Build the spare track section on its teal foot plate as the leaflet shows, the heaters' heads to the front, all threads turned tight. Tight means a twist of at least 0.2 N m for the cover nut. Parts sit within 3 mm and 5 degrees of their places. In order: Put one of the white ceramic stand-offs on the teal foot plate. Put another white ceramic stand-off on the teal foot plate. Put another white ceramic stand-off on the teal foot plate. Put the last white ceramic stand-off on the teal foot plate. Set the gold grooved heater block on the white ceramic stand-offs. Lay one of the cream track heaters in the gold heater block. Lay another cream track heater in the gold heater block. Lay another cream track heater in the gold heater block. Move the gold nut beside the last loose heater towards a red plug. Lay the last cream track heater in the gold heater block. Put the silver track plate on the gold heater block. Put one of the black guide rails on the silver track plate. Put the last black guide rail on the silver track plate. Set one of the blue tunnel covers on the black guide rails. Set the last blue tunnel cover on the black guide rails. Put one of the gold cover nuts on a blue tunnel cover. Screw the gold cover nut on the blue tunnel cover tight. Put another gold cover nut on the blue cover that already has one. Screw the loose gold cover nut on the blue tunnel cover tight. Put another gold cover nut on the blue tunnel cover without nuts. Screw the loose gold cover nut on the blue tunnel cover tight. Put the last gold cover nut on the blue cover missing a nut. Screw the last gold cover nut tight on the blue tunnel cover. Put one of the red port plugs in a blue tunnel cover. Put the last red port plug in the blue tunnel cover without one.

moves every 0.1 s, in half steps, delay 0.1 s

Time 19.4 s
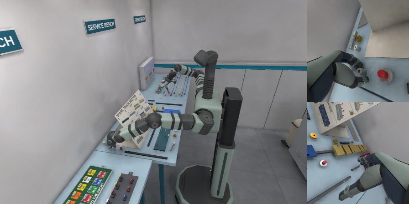C528 R516671613500600500402500482081t513490603i518589604m503590605r489590602e602635623 L418704468499600501556501417027t512480605i520441605m505441606r491466556e494631440

hold
hold
L504498500
hold
hold
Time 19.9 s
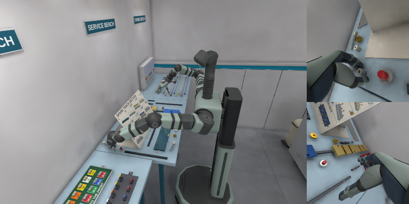C528 R516671613500600500402500482081t513490603i518589604m503590605r489590602e602635623 L418704469499600501556501417027t512480605i520441605m505441606r491466556e494631440

hold
Lt500495500i500504500m500504500
L503500499t500494500i500505500m500506500
Lt500494500i500505500m500506500
Lt500495500i500506500m500506500
Lt500495500i500505500m500506500
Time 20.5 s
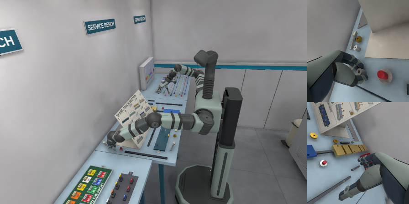C528 R516671613500600500402500482081t513490603i518589604m503590605r489590602e602635623 L418704469499600501556501417015t513475605i520446606m505447606r491466556e494631440

Lt500500499i500506500m500501500
Li500506500m500500499
Li500506500
Lt500495499i500502499m500504499
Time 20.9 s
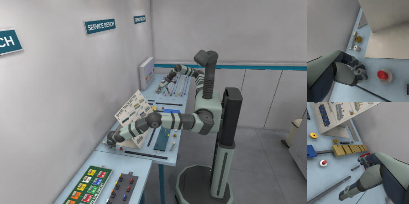C528 R516671613500600500402500482081t513490603i518589604m503590605r489590602e602635623 L418704469499600501556501417012t513475604i520452606m505449606r491466556e494631440

Lt501489498i499502498m500506498r500500498
Lt501487497i499503498m500506498
L503498499r500500497
L503486499t501490497m500506497
